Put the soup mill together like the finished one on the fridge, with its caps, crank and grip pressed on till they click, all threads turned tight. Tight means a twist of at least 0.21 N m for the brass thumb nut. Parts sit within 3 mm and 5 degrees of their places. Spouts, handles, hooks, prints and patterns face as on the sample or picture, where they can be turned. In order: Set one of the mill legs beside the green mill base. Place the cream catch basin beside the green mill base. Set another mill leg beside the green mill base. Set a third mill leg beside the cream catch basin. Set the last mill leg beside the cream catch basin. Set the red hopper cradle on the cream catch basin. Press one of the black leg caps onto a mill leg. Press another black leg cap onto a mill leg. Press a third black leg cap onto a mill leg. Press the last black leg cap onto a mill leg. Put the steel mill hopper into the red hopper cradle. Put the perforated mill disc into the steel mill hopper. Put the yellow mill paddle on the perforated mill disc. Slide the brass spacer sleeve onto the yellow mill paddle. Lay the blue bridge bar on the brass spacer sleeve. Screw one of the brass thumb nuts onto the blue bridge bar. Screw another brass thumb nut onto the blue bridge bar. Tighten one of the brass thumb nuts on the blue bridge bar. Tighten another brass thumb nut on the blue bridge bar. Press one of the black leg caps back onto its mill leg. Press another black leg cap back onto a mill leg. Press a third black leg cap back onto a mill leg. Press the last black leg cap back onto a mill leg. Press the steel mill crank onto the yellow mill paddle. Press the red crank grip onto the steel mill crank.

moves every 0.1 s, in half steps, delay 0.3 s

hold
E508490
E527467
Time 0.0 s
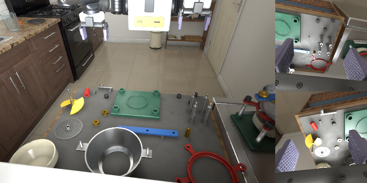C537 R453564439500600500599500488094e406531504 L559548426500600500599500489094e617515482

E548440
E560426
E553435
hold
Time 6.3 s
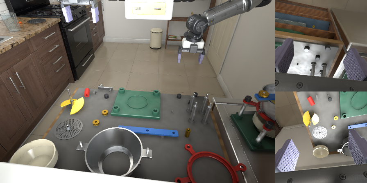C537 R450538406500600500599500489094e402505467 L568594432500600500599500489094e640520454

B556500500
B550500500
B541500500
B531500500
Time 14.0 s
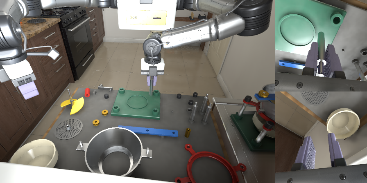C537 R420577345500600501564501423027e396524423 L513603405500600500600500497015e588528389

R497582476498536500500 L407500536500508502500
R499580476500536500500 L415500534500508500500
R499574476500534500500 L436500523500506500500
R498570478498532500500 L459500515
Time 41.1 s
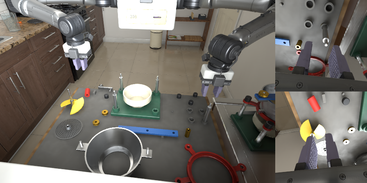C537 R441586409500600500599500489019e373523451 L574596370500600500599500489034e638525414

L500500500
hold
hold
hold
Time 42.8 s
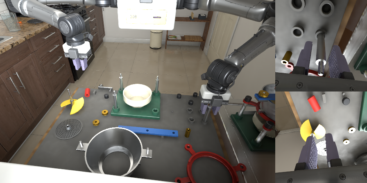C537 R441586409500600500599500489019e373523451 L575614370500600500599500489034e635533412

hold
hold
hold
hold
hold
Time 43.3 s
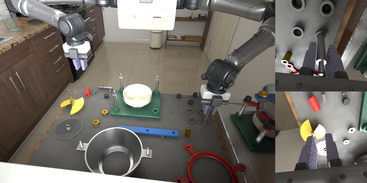C537 R441586409500600500599500489019e373523451 L575614370500600500599500489015e635533412

hold
L500486500
L498470500
L484450502
L464440506
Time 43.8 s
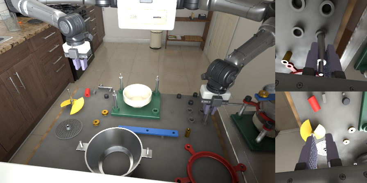C537 R441586409500600500599500489019e373523451 L575613370500600500599500489015e636533412

L433458510e471480473
L409484514e443492454
L397498518e434500451
L395502518e428504452
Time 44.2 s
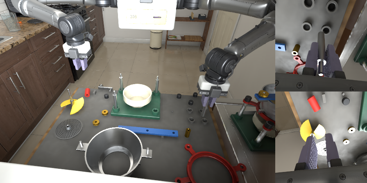C537 R441586409500600500599500489019e373523451 L567603371500600500599500489015e633528410

L397504518
L399502515
L401500515
L409502514
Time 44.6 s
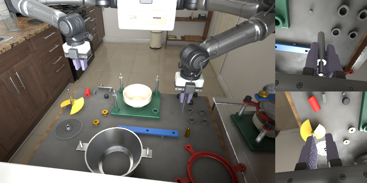C537 R441586409500600500599500489019e373524452 L544603375500600500599500489015e617529399

L433502512e439500479
L459502509e462498488
L482500502
L494500501
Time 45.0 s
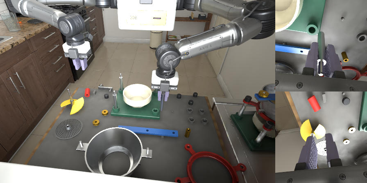C537 R441586409500600500599500489019e373524452 L525603378500600500599500489015e601531392

hold
hold
L500506500
L502512502
L500514502
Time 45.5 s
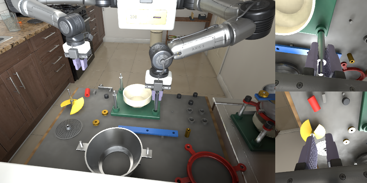C537 R441586409500600500599500489019e373523451 L522603378500600500599500489015e599531392

L500514500
L500516498
L500516500
L500514500
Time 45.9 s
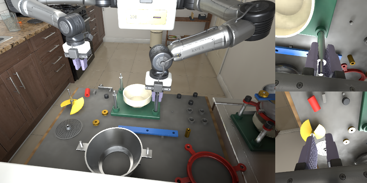C537 R441586409500600500599500489019e373523451 L522606378500600500599500489015e598533392

L500514500
hold
hold
L500502500500500502513
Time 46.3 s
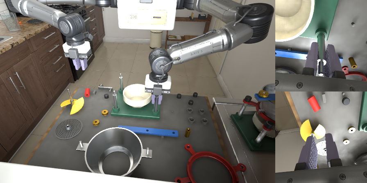C537 R441586409500600500599500489019e373523451 L522609378500600500599500489015e598535392

hold
L500502500500500500500
hold
hold
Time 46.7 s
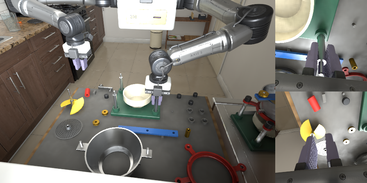C537 R441586409500600500599500489019e373523451 L523610378500600500599500489015e598535392

hold
hold
hold
L500484500
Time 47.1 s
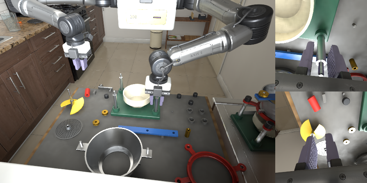C537 R441586409500600500599500489019e373523451 L523610378500600500599500489028e598535392

L500466500500500500506
L502440498500502500500
L505422493500504500500e510452501
L521436470500512500500e521458504
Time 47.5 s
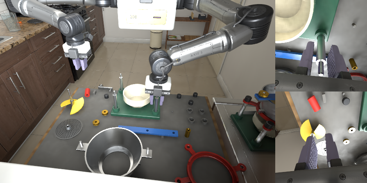C537 R441586409500600500599500489019e373523452 L522607378500600500599500489028e599533392

L540466441500520500500e527478509
L554500424500522500500e527500509
L557522417500520500500e521514508
L557534415500518500500e513520505
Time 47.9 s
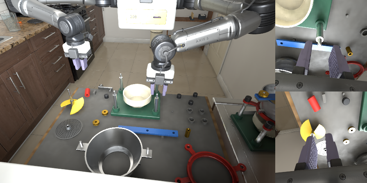C537 R441586409500600500599500489019e373523451 L526594374500600500598500482034e603526393

L557534413500518500500
L553538414500520498500
L545548414498520498500
L533556416498520500500
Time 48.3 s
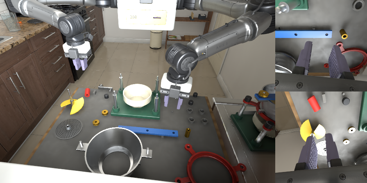C537 R441586409500600500599500489019e373524452 L538599355499600500595501467034e606529394

L525564419498520500500
L516568424498520500500
L506568431500518500500e416550489
L500556450498514498500
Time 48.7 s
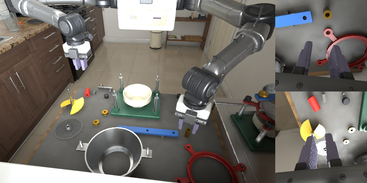C537 R441586409500600500599500489019e373524452 L547609337500600500588501453034e599539392

L497538470498510498500
L498520486
hold
hold
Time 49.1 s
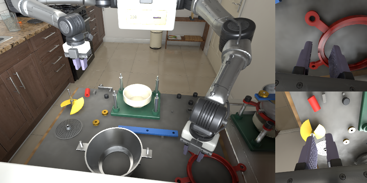C537 R441586409500600500599500489019e373523451 L549622324500600500582500443034e584548391

hold
L498514500
L498528500498500500500
L496532502
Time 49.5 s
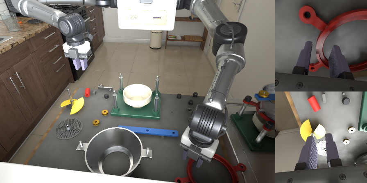C537 R441586409500600500599500489019e373523452 L549623323500600500581500442034e583549391

L498526500
L500516500
hold
hold
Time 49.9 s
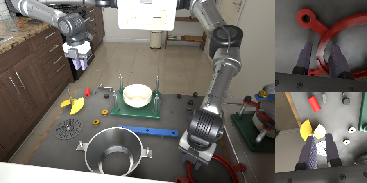C537 R441586409500600500599500489019e373523452 L548629323500600499581500442034e580553392

L500500500500500500466
hold
hold
hold
hold
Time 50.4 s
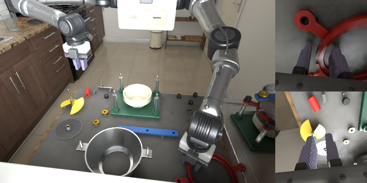C537 R441586409500600500599500489019e373523452 L548630323500600499581500442034e580553392

hold
hold
hold
L500484504
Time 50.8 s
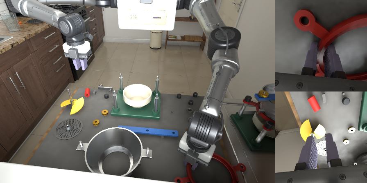C537 R441586409500600500599500489019e373523452 L548630323500600499581499442016e580553392

L501464508500498502500
L504434518500494500500
L505412530502494500500e570432498
L504402538500494500500e570426500
L499400544500492500500e565428507
